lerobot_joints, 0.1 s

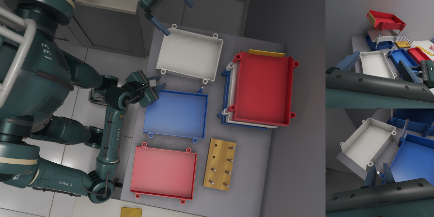R joints 46 13 -70 118 22 -81 -138, 402 100 78, 51 48 -71, 68 -73 0, 22. L joints -1 34 27 138 -114 77 -6, 426 285 208, 80 -43 -42, -46 -89 5, 110. Torso joints 448. Base. Camera 453 -116 1100, -2 12 -99, 98 19 0
{"right_j1.pos": 46.0, "right_j2.pos": 12.7, "right_j3.pos": -69.9, "right_j4.pos": 117.8, "right_j5.pos": 22.5, "right_j6.pos": -81.1, "right_j7.pos": -138.4, "right_grip.pos": 20, "left_j1.pos": -1.1, "left_j2.pos": 34.3, "left_j3.pos": 27.1, "left_j4.pos": 137.9, "left_j5.pos": -114.1, "left_j6.pos": 76.6, "left_j7.pos": -5.6, "left_grip.pos": 100, "t1.pos": 448.0, "forward.pos": 0.0, "left.pos": 0.0, "turn_left.pos": 0.0}

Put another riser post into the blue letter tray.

{"right_j1.pos": 46.2, "right_j2.pos": 12.6, "right_j3.pos": -69.7, "right_j4.pos": 117.8, "right_j5.pos": 22.7, "right_j6.pos": -81.3, "right_j7.pos": -138.4, "right_grip.pos": 23, "left_j1.pos": -1.2, "left_j2.pos": 34.3, "left_j3.pos": 27.0, "left_j4.pos": 137.9, "left_j5.pos": -114.2, "left_j6.pos": 76.5, "left_j7.pos": -5.7, "left_grip.pos": 100, "t1.pos": 448.4, "forward.pos": -0.2, "left.pos": 0.1, "turn_left.pos": 0.0}
